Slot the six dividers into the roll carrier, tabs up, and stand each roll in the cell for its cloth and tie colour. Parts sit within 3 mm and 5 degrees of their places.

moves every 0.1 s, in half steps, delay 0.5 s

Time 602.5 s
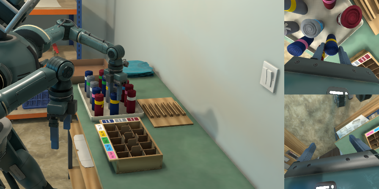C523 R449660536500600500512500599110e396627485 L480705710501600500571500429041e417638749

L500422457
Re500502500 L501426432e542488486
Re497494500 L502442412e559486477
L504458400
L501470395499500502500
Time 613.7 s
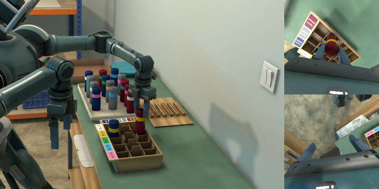C523 R449660536500600500512500599110e396626485 L509698649500600500571500429040e466640710

Le501496498
hold
hold
L500504500500500500514
hold
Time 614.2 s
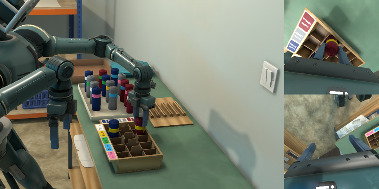C523 R448660536500600500512500599110e396626485 L509705649500600500571500429040e465643709

hold
hold
hold
hold
L500496500
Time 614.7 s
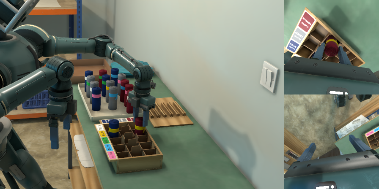C523 R449661536500600500512500599110e396626485 L509705649500600500571500429052e466643709

L500482500
L500464500
L500442500500496500500
L499430504500492500500
L497444524500490500500
L494470550500490500500
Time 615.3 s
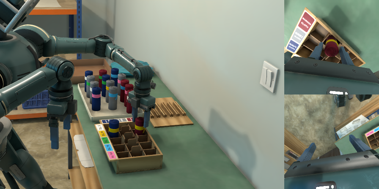C523 R449660536500600500512500599110e396626485 L509704649500600500571500429054e466642709

L490490579502488501500e469490557
L488496599502488501500e454492568
L488500609500486500500e447496573
L486500610500486500500
L488502609500486500500
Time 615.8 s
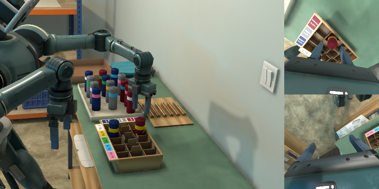C523 R449661535500600500512500599110e396626485 L508690656501600500576499435054e463637714

L486502607500488500500
L486504607502486501500
L488504609502486501500
L488506609500486500500
L486508607500486500500
